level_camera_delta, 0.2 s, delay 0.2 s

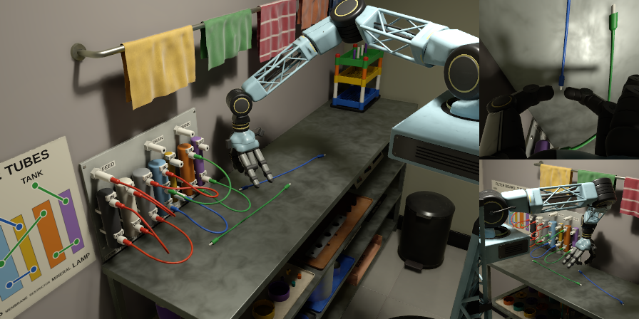R -14 803 1419, 3 100 -5, 56 -6 -82, 17, tips 0 -21 157, 30 123 159, 0 19 160, -30 123 159. Base. Camera 867, -2 46 89, 100 4 0

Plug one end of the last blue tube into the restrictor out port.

R487507491500500501499t500500500i500503497m500500500r500502498 B500500500
